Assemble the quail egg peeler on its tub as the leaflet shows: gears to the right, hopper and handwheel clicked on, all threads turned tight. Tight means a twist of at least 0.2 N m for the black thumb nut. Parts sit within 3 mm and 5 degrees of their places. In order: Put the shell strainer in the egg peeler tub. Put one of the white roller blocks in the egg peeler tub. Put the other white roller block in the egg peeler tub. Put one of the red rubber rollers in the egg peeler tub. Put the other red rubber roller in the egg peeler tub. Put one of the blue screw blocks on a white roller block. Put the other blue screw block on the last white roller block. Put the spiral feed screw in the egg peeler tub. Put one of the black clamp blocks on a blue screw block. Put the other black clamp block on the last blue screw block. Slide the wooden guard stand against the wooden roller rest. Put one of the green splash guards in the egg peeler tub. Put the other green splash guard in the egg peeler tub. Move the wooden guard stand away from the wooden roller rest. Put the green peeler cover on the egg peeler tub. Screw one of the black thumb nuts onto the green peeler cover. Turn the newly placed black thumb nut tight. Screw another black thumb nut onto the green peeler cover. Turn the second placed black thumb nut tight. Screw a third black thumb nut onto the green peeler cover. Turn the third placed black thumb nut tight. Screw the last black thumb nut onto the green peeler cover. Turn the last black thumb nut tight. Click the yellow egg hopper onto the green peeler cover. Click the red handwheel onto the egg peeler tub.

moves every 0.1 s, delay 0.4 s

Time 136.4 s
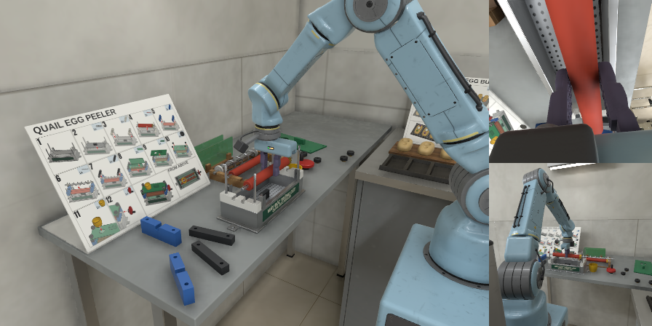C523 R515593460500600500583500444025e562490417

hold
hold
R500500500
R500501500
R500503500
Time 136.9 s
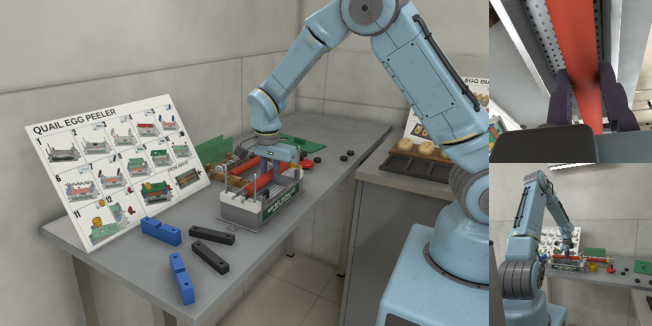C523 R515596460501600501584500445025e560491417

R500504500
R500504500
R500504500
R500505500
R500505500
R500504500
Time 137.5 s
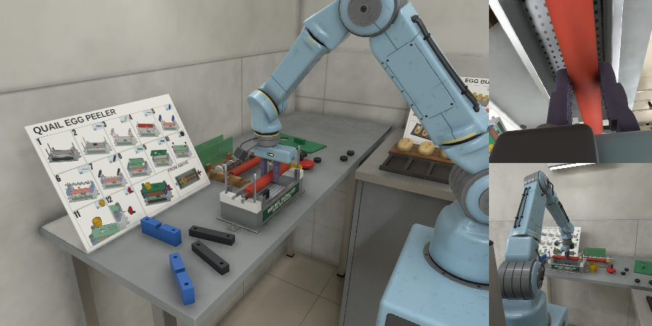C523 R515598460501600501584500445025e559491418

R500504500
R500504500
R500504500
R500503500
R500503500
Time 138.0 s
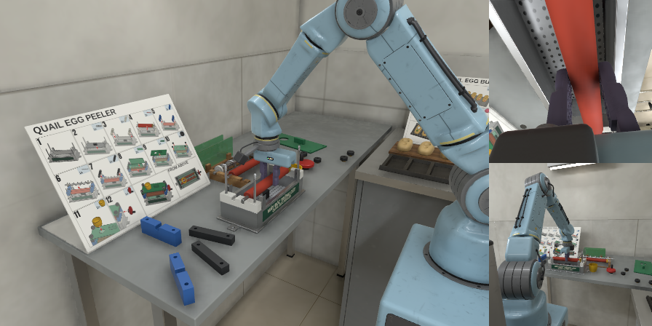C523 R515600460501600501584500445025e558493419

R500499500500500500500
hold
hold
hold
hold
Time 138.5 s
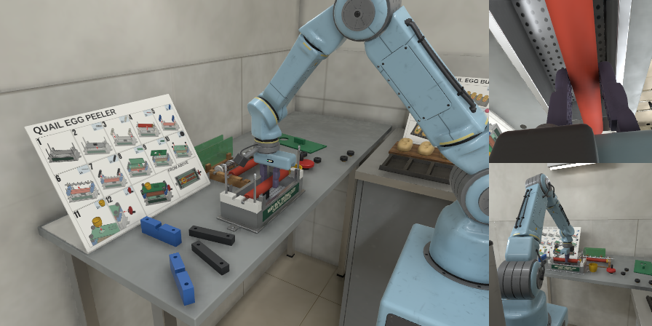C523 R515602460500600500583500445025e557493419

hold
R500500500500500500510
R500500500500500500508
hold
hold
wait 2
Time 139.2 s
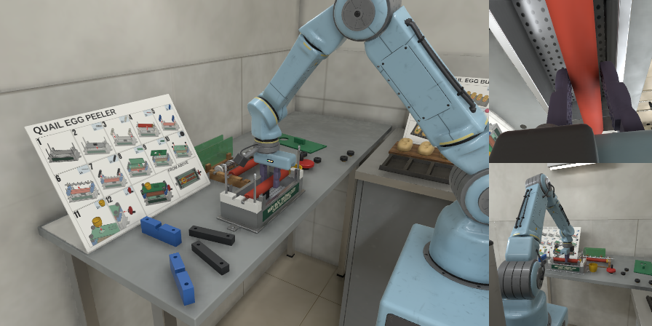C523 R515602460500600500583500445031e558493419

R500492500
R499483502
R497476506
R495477512
R490485525
R487495538
R483500547
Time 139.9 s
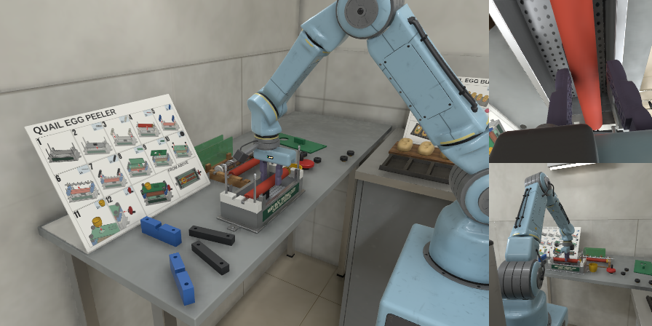C523 R515598460500600500583500445033e559492418

R482500551500501500500
R481501553
R481502553
R481504551
R481507551
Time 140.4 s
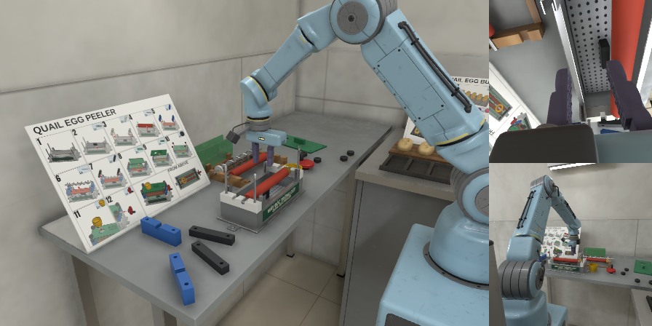C523 R509591476500600500583500445033e557496426

R483509547
R485509542
R488508532
R492508523
R495504511
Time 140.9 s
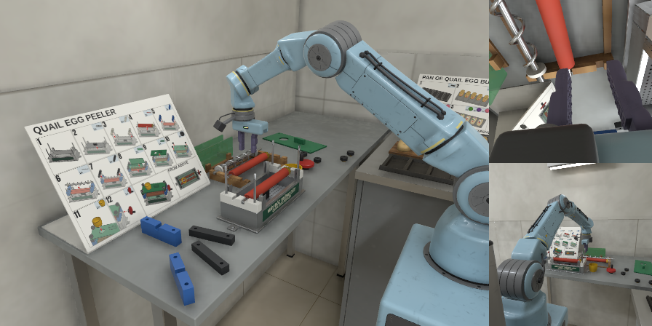C523 R499593504501600500583499444033e548515445

R498501504
hold
R500500500
hold
R505504499
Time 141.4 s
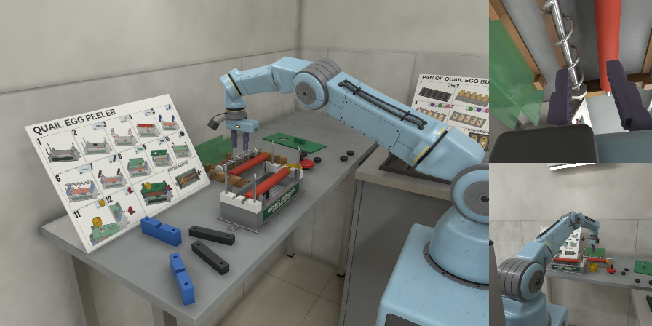C523 R493597519500600500583499444033e546534458

R512510499
R517515499
R520520498
R516520499
R510519499
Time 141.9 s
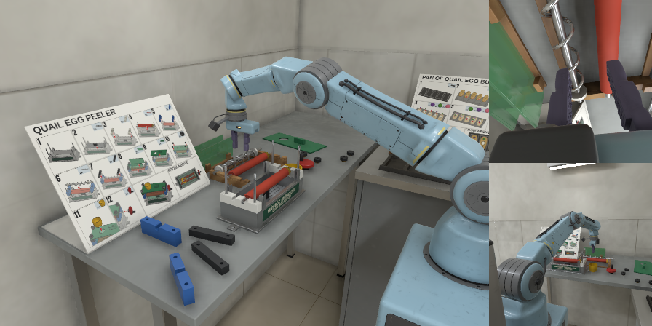C523 R494598519500600500583500444033e546533458

R504517500
R502515500
R501509499
R502503498
hold
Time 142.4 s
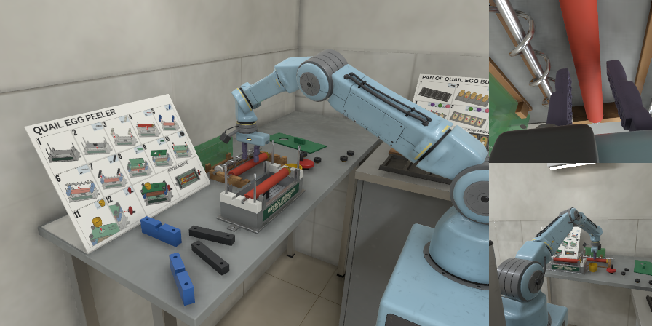C523 R502608519500600500583500444033e548529457

hold
R500501500500500500467
R500500500
hold
hold
